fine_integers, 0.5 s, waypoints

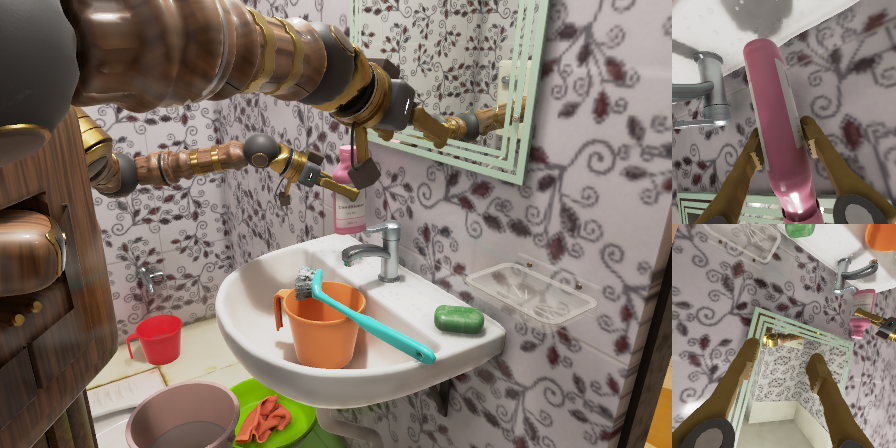R 514 254 1069, 44 79 -42, -87 49 0, 60. L 388 653 862, 81 35 -47, -39 92 0, 40. Camera 505 -369 1182, -13 92 -36, 99 14 0
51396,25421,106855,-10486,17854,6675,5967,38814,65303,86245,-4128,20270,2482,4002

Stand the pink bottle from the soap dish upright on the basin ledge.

51436,25411,106889,-10468,17830,6626,5967,38574,67267,79645,-4307,20254,2620,3200
